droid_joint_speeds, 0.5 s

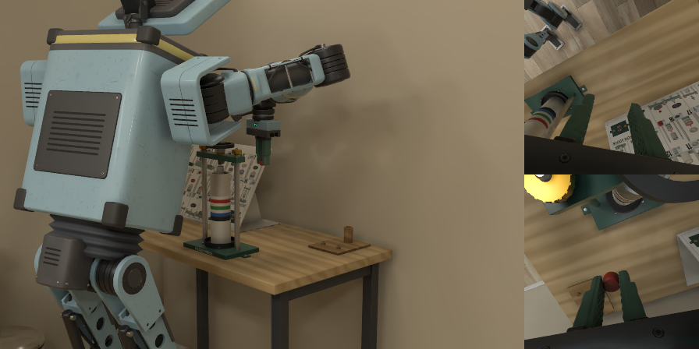R joints 124 34 -110 109 99 -76 95, 445 -142 267, 1 0 -100, 39 92 0, 19. L joints 110 50 -83 124 -85 96 -161, 389 203 310, 1 0 -100, 82 57 1, 42. Torso joints 472. Base. Camera -1302 -1256 570, 83 53 -16, 54 -84 0

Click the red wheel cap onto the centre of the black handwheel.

[0.26, -0.27, 0.24, 0.06, 0.34, -0.17, 0.47, 1.00, -0.01, 0.00, 0.00, 0.00, 0.00, 0.00, 0.00, 0.62, 0.002, 0.000, 0.000, 0.000]
